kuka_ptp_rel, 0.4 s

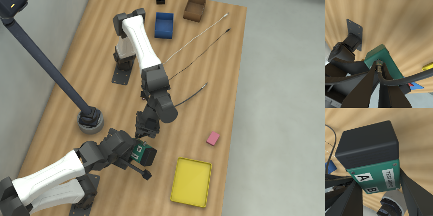R joints 44 -47 141 53 70 -115, 210 -127 954, 14 61 -78, -20 -76 -62, 60. L joints 57 15 85 55 58 -17, 209 -75 974, -25 -59 -77, 94 4 -34, 12. Camera 351 -604 2168, -6 48 -88, 98 20 4

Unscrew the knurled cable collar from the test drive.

R: PTP_REL {A1 -0.03, A2 -0.18, A3 0.01, A4 -0.27, A5 0.02, A6 -0.16}
R: GRIP(49.7)
L: PTP_REL {A1 -6.81, A2 4.41, A3 0.37, A4 0.22, A5 -11.19, A6 31.15}
L: GRIP(6.7)
